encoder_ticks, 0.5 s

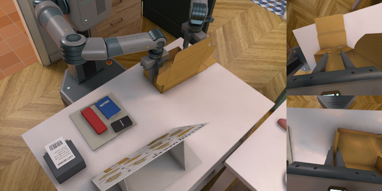R joints 101 18 -100 89 101 -84 78, 632 -39 37, 0 0 -100, 16 99 0, 9. L joints 107 31 -103 86 104 -87 -46, 669 181 88, 1 0 -100, 99 -16 1, 52. Torso joints 555. Base. Camera 1187 -676 1021, -42 43 -80, 69 72 3
3200,2251,910,3055,3194,1094,2939,9,3264,2404,881,3032,3235,1060,1525,52,555,0,0,2048

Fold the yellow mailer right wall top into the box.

3166,2250,898,3052,3167,1119,2939,0,3253,2402,875,3025,3230,1066,1521,55,553,0,0,2048
